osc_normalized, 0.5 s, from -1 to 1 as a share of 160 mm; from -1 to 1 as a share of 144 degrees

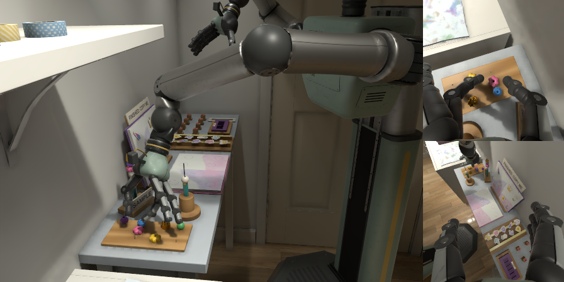R 414 -235 372, 53 43 -73, 71 -69 11, 126, tips 0 -75 145, 23 74 147, 0 74 147, -23 74 147. L 706 210 65, 40 43 -81, 73 -69 -1, 34, tips 0 26 145, 23 -102 129, 0 -25 146, -23 -102 129. Camera 677 929 519, -20 -91 -37, -98 22 -2

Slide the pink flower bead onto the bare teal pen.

[0.000, 0.000, 0.000, 0.000, 0.000, 0.000, -1.00, 0.000, 0.000, 0.000, 0.000, 0.000, 0.000, 0.000, 0.000, 0.000, 0.000, 0.000, 0.000, 0.009, 0.002, -0.095, 0.000, -0.003, 0.012, 0.46, 0.000, 0.000, 0.000, 0.000, 0.000, 0.000, 0.000, 0.000, 0.000, 0.000, 0.000, 0.000]
